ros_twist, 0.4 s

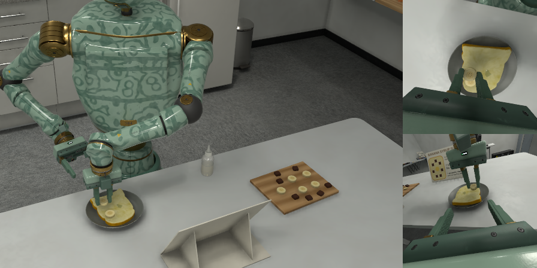R 328 -142 84, 78 55 -31, 58 -82 1, 80. L 461 -73 63, 0 -1 -100, -34 94 -1, 28. Base. Camera 1758 69 1176, -83 10 -55, 9 99 6

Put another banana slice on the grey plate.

right_twist: {linear: {x: 0.000, y: 0.000, z: 0.000}, angular: {x: 0.00, y: 0.00, z: 0.00}}
right_gripper: {position: 0.080}
left_twist: {linear: {x: -0.001, y: 0.001, z: -0.029}, angular: {x: 0.00, y: 0.00, z: 0.00}}
left_gripper: {position: 0.027}
cmd_vel: {linear: {x: 0.000, y: 0.000}, angular: {z: 0.000}}
